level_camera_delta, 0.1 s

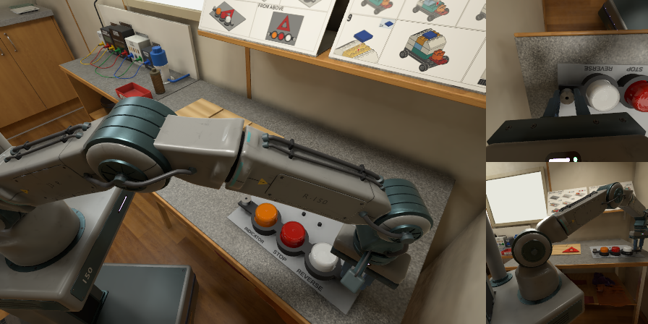R 195 523 211, 0 100 0, -79 0 61, 25. Base. Camera 1355, -3 68 73, 100 5 0

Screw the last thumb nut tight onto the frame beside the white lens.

R500500500499558501497 B500500500
